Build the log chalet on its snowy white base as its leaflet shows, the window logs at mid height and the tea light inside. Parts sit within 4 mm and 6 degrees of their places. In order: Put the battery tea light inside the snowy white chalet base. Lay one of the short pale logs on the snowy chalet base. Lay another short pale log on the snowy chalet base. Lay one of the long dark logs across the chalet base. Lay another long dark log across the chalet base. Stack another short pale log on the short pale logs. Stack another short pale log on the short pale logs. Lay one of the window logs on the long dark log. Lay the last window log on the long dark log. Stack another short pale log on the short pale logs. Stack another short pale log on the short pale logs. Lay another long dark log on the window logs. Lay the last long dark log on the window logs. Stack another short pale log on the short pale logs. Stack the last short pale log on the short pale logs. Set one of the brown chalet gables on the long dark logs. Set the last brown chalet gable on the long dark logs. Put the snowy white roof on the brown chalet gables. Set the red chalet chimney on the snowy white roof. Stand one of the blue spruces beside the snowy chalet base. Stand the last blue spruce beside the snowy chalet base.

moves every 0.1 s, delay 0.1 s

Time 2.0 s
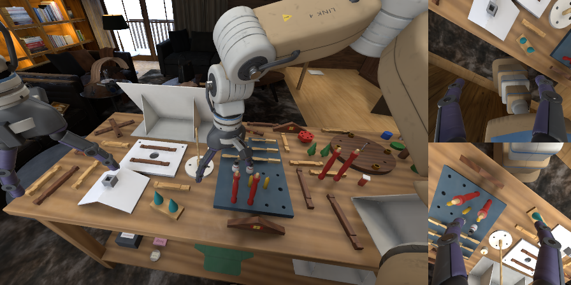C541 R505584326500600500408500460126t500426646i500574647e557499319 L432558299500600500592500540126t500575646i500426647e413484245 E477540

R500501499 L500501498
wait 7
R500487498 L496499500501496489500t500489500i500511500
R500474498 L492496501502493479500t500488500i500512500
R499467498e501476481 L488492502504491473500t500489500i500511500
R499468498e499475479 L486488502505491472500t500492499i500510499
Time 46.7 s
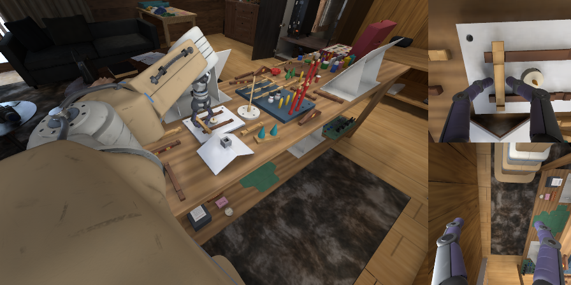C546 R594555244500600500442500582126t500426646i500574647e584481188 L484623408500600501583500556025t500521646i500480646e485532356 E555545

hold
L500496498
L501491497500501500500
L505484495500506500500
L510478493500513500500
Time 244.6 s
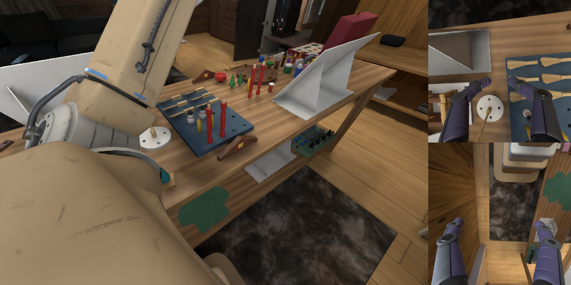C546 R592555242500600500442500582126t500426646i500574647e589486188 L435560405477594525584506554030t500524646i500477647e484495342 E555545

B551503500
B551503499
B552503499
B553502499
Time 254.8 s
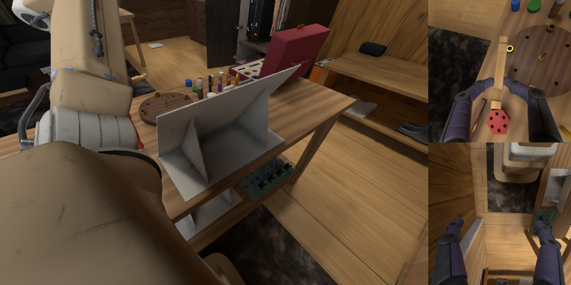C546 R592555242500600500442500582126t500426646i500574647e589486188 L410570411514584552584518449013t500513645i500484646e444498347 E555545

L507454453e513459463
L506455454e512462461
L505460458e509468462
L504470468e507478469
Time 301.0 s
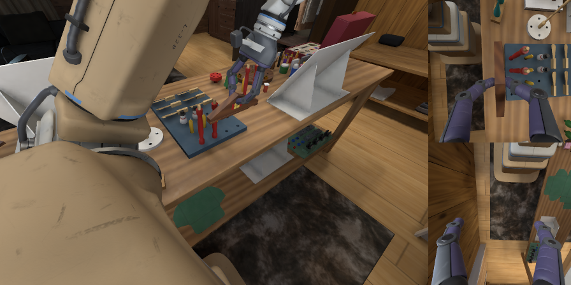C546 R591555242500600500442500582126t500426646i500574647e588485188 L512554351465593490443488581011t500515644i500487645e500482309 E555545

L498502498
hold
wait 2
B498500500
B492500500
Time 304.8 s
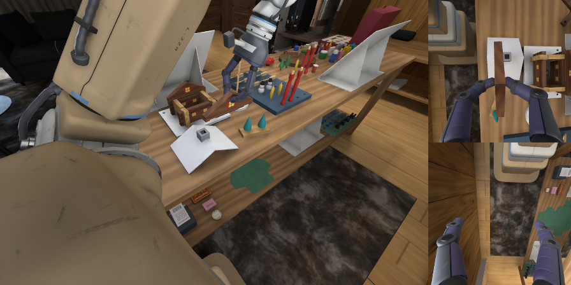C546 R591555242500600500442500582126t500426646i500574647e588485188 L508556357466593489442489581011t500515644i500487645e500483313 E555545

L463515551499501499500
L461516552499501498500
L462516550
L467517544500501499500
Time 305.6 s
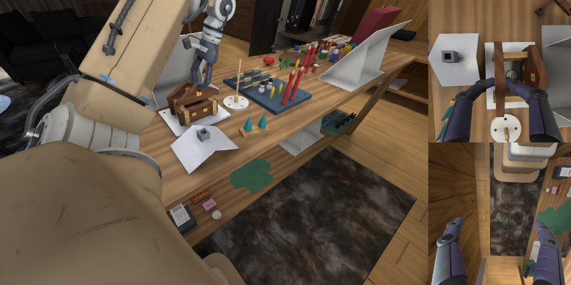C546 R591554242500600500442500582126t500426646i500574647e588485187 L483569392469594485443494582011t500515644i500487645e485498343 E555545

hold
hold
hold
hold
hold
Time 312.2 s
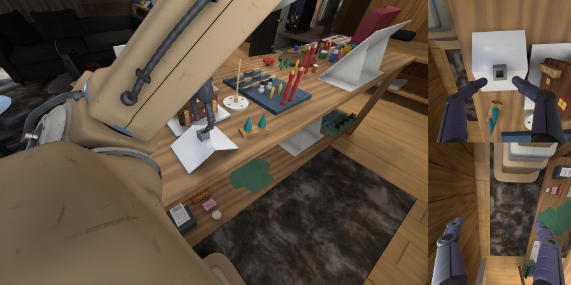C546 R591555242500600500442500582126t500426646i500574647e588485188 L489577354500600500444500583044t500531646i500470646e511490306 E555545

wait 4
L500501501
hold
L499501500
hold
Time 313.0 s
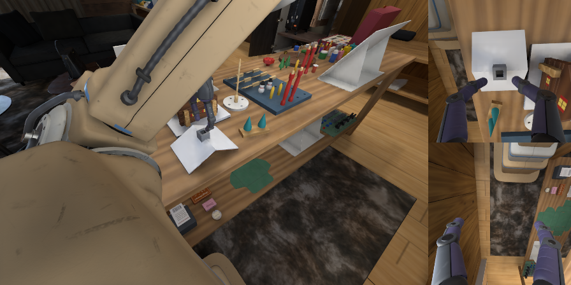C546 R591555242500600500442500582126t500426646i500574647e588485188 L489577354500600500444500583044t500531646i500470646e511490306 E555545

hold
L499507499
L499514499
R499501499 L500520499
L500523499501500499500
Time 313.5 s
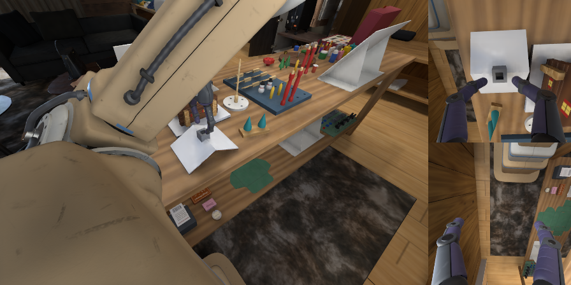C546 R591555242500600500442500582126t500426646i500574647e588485188 L489581354500600500444500583044t500531646i500470646e511492308 E555545

L499520499
L499513499
L499506499
L500502499500500500500
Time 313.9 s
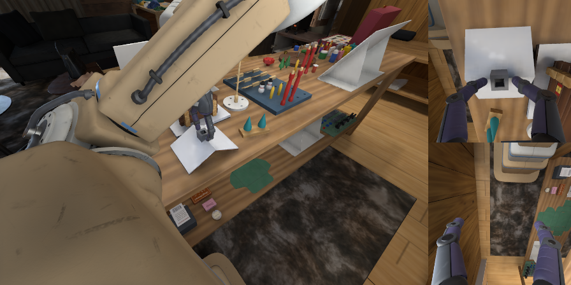C546 R591555242500600500442500582126t500426646i500574647e588485188 L489588354500600500444500583044t500531646i500470646e513496311 E555545

hold
hold
L499501499t500494500i500505500
Lt500497500i500503500
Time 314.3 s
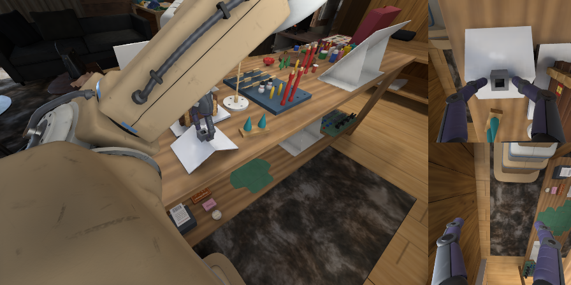C546 R591555242500600500442500582126t500426646i500574647e588485188 L489588354500600500444500583044t500531646i500470646e514496311 E555545

Lt500489497i500516496
Lt500495500i500504500
Li500503501
Lt500496499i500505499
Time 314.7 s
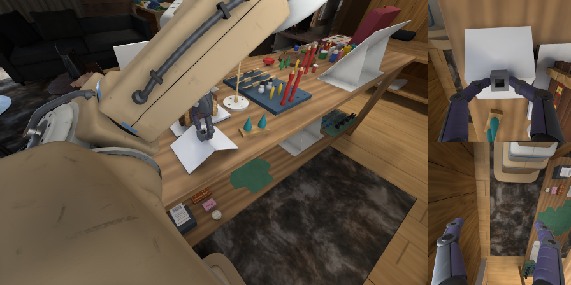C546 R591555242500600500442500582126t500426646i500574647e588485188 L489588354500600500444500583030t500523646i500477646e514496311 E555545

Lt500486495i500522492
Lt500477489i500534483
L499500499t500476489i500535482
L499496499t500475489i500535482
L499490500
L499477503i500536482
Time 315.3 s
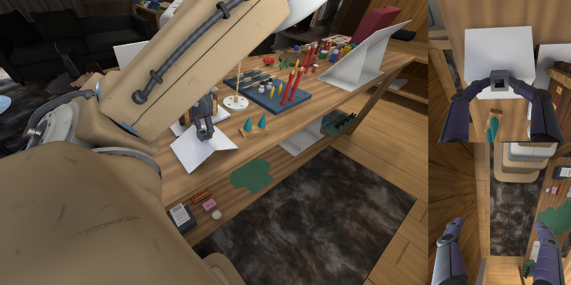C546 R591555242500600500442500582126t500426646i500574647e588485188 L488587354500600500444500583025t500521645i500479645e513496311 E555545

L498465507e484478492
L496454512e478473493
L494447516e473472498
L493446521e469474504
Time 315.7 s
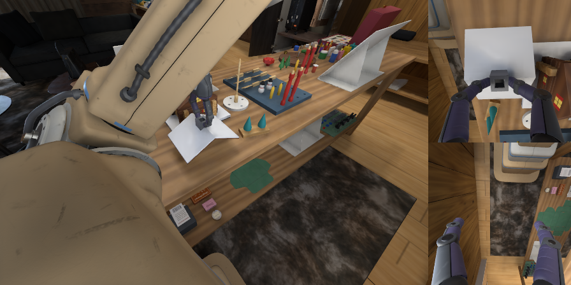C546 R591554242500600500442500582126t500426646i500574647e588485188 L488574357500600500444500583025t500521645i500479645e508489308 E555545

L492453526e466478513
L490466534e464485525
L488479543e461492537
L486491551
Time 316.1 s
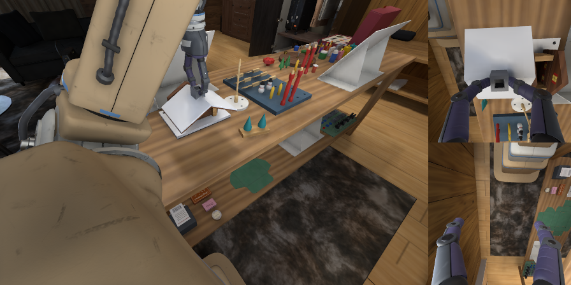C546 R591555242500600500442500582126t500426646i500574647e588485188 L485554368500600500444500583025t500521645i500479645e495480312 E555545

L485498556
L485505555
L486510549
L490516537501500500500
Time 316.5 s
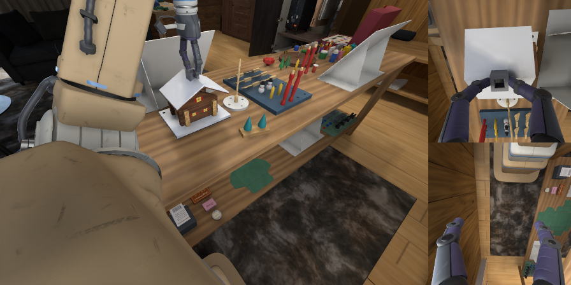C546 R591554242500600500442500582126t500426646i500574647e588485188 L479552390500600499444501583025t500521645i500479645e478483332 E555545

L494520524
L498518512t500476490i500535483
L499513503
L499507499
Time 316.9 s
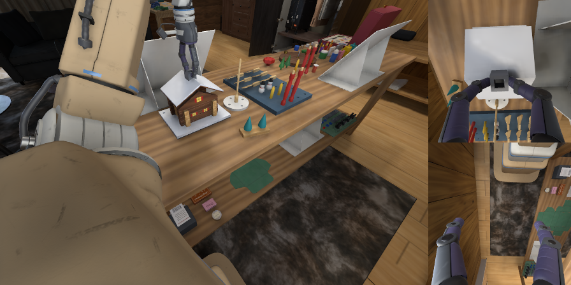C546 R591554242500600500442500582126t500426646i500574647e588485187 L476559401500600499444501583025t500521645i500479645e470491342 E555545

hold
L500501498
hold
hold
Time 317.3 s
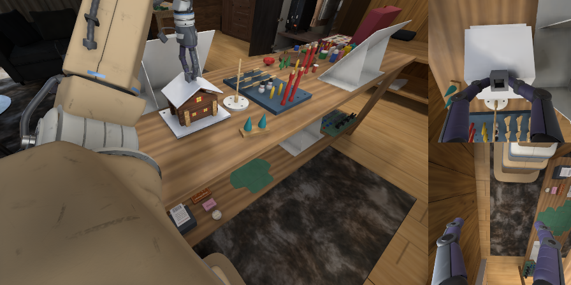C546 R591554242500600500442500582126t500426646i500574647e588485187 L476561402500600500444500583025t500521645i500479645e471491343 E555545

Lt500478491i500534484
L500500496
hold
L500500496
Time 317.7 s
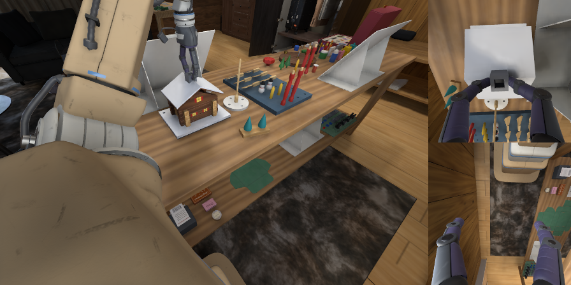C546 R591554242500600500442500582126t500426646i500574647e588485187 L476561402500600500444500583025t500521645i500479646e471491342 E555545

hold
Li500532485
hold
Lt500478491
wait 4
L499501498
L499504498501501499500
L499505498
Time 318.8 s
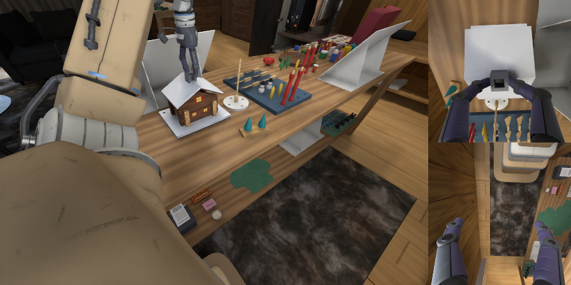C546 R591554242500600500442500582126t500426646i500574647e588485187 L476561402500600500444500583025t500521645i500479646e472491342 E555545

L499506497
L499506498
L499506498
L499505498
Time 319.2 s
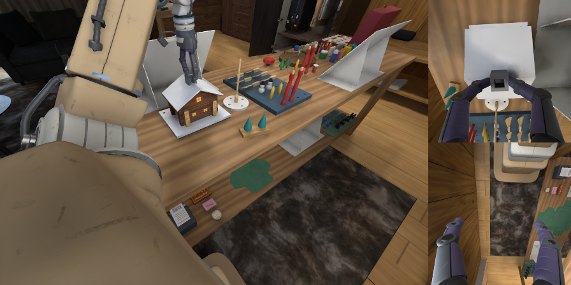C546 R591554242500600500442500582126t500426646i500574647e588485187 L476563402501600500445500583025t500521645i500479646e473492342 E555545

L500506497
L500505497
hold
hold
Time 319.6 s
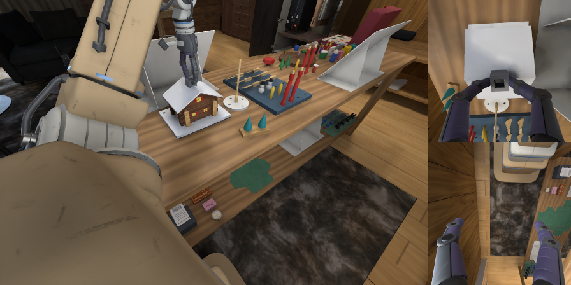C546 R591554242500600500442500582126t500426646i500574647e588485187 L476565402501600501444500583025t500521645i500479645e475492343 E555545

Lt500488496i500519493
Lt500499500i500502500
Lt500502500i500498500
Lt500504500i500496500
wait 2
L499501498t500502500i500498500
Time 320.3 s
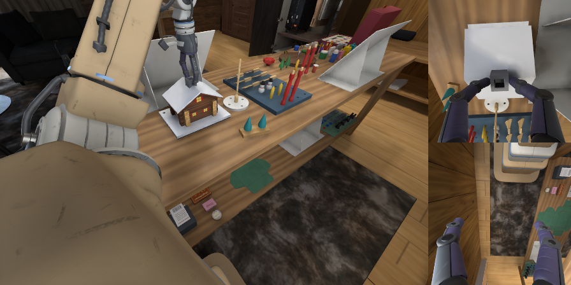C546 R591554242500600500442500582126t500426646i500574647e588485188 L476566402501600501444500583033t500525645i500476646e475492343 E555545

Lt500502500i500498500
L500499498i500498501
L500494498i500498501
L500485498t500501501
L499473497
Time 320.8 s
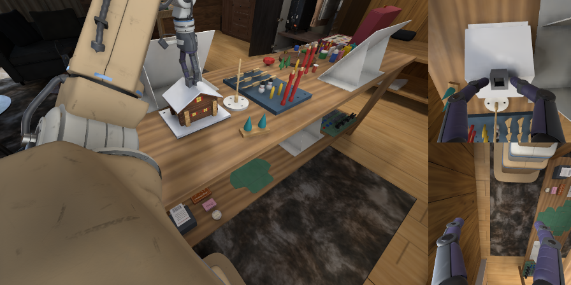C546 R591554242500600500442500582126t500426646i500574647e588485187 L476564402501600501445500583039t500528645i500472647e474492342 E555545

L499462498
L499454498
L499456498
L499467497
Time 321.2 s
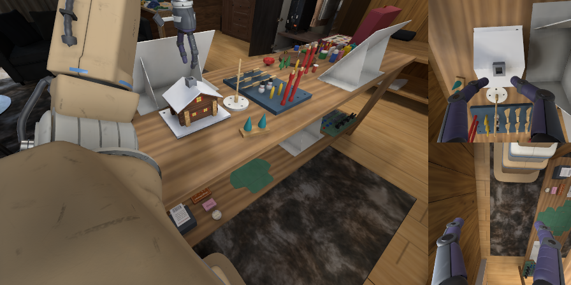C546 R591554242500600500442500582126t500426646i500574647e588485188 L476547402501600501445500583040t500528646i500472647e465488341 E555545

L500481497
hold
hold
hold
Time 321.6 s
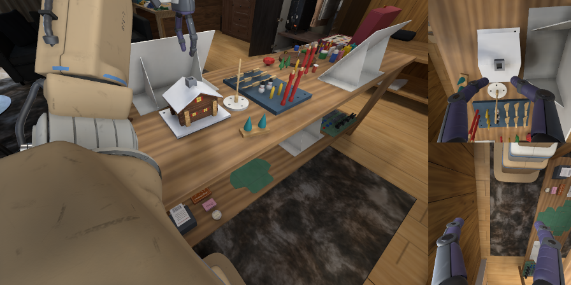C546 R591554242500600500442500582126t500426646i500574647e588485188 L476540402501600501444500583040t500528646i500472647e460488341 E555545

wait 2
B501500500
B503500500
B507500500
B510501500
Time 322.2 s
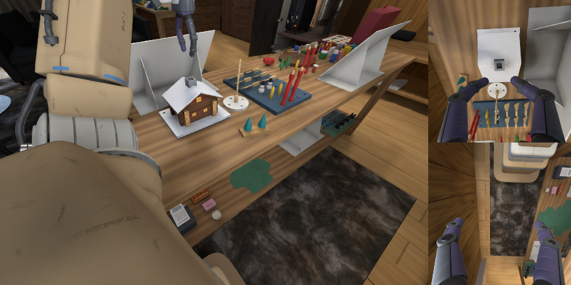C546 R591554242500600500442500582126t500426646i500574647e589485188 L476540402501600500444500583040t500528646i500472647e460488341 E555545

B513501500
B516501500
B519501500
B522501500
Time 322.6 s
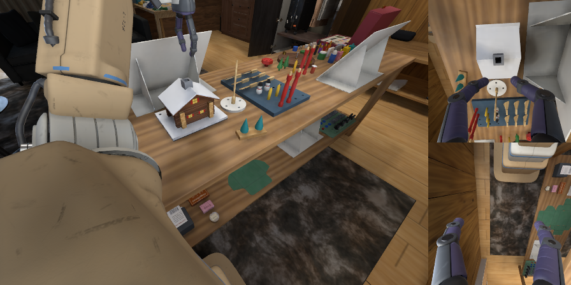C546 R592554242500600500442500582126t500426646i500574647e589485188 L476541402501600500444500583040t500528646i500472647e460488341 E555545

B525501501
B528501501
B530502500
B532502500
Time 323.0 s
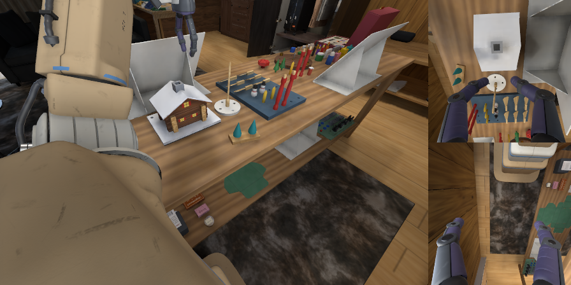C546 R592554242500600500442500582126t500426646i500574647e589485188 L476540402501600501444500583040t500528646i500472647e460488341 E555545

B535502500
B538502501
B540502501
B541502500
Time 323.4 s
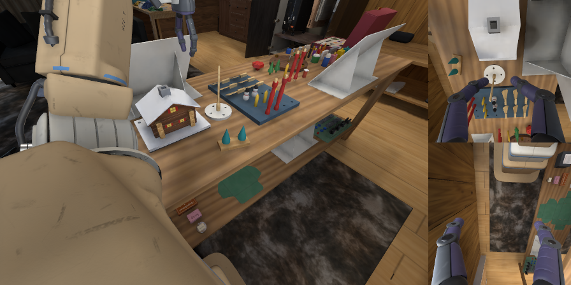C546 R592554242500600500442500582126t500426646i500574647e589485188 L476540402501600501444500583040t500528646i500472647e460488341 E555545

B544502500
B546502501
L500501498 B546502501
B548503500
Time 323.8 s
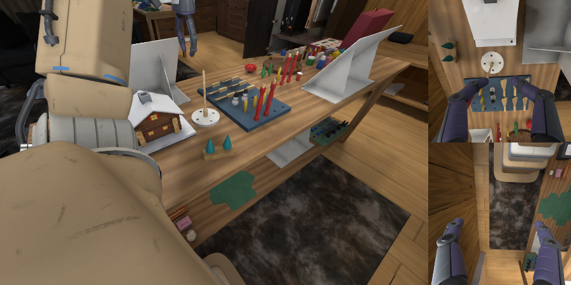C546 R592554242500600500442500582126t500426646i500574647e588485188 L476540402501600500444500583040t500528646i500472647e460488341 E555545

B550503500
B550502501
B551502501
B552503501
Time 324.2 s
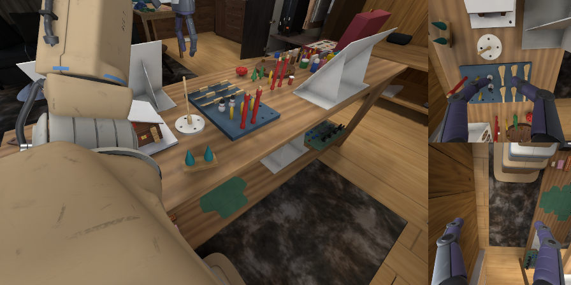C546 R591554242500600500442500582126t500426646i500574647e588485187 L476540402501600500444500583040t500528646i500472647e460488341 E555545

B553503500
B554503500
B553503501
B552503501
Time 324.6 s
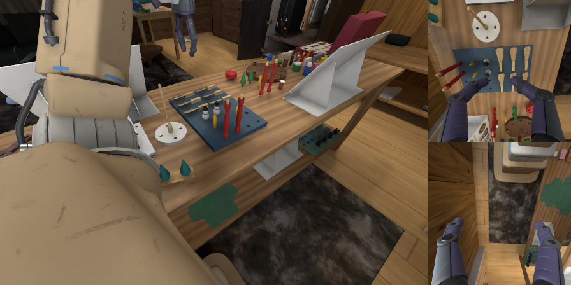C546 R591554242500600500442500582126t500426646i500574647e591485189 L476540402501600500444500583040t500528646i500472647e462488343 E555545

B552502501
B552502500
B552503500
B552503500
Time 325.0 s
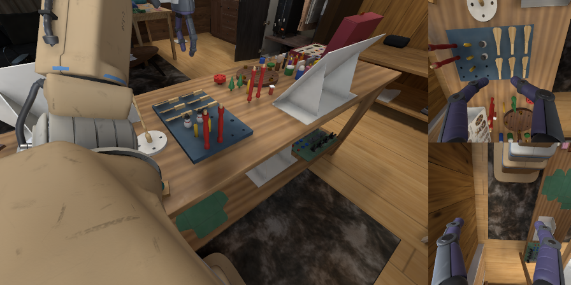C546 R591554242500600500442500582126t500426646i500574647e588485187 L476540402501600501444500583040t500528646i500472647e460488341 E555545

B551503501
B549502501
B548502501
B547502500
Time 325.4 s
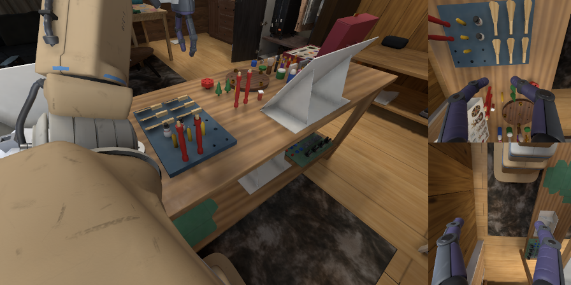C546 R591554242500600500442500582126t500426646i500574647e588485187 L476540402501600500444500583040t500528646i500472647e460487341 E555545

B546503500
B543503501
B541502501
B538502500
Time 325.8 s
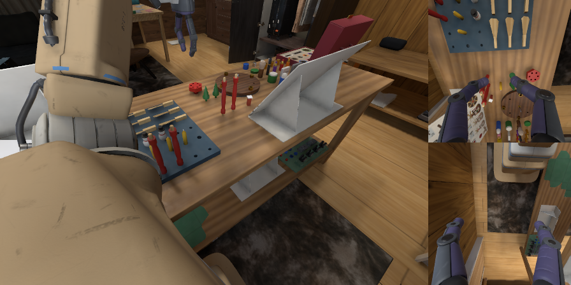C546 R591555242500600500442500582126t500426646i500574647e590485189 L476540402501600500444500583040t500528646i500472647e461488342 E555545

B536502500
B534502501
B532501501
B530501500
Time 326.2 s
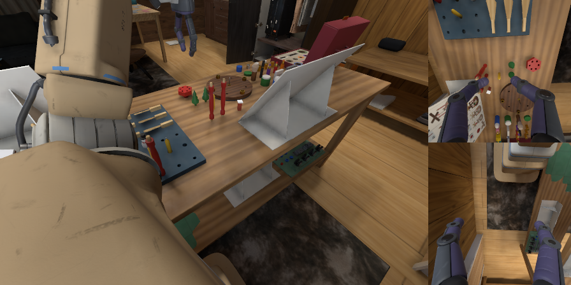C546 R591554242500600500442500582126t500426646i500574647e588485187 L476540402501600500444500583040t500528646i500472647e460487341 E555545

B526501500
B524502500
B521501500
B519501500
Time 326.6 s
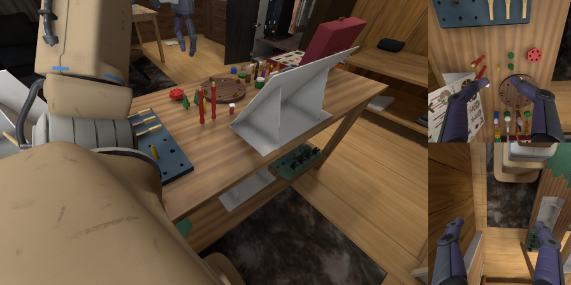C546 R591554242500600500442500582126t500426646i500574647e589485188 L476540402501600500444500583040t500528646i500472647e460487341 E555545

B516501501
B513501500
B509500500
B506500500
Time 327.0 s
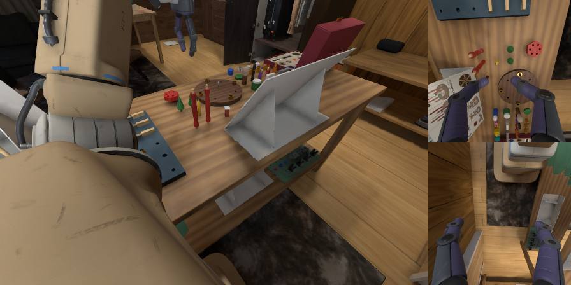C546 R591554242500600500442500582126t500426646i500574647e588485187 L476540402501600500444500583040t500528646i500472647e460487341 E555545

hold
hold
hold
L502503497500506500500t500498499i500502499
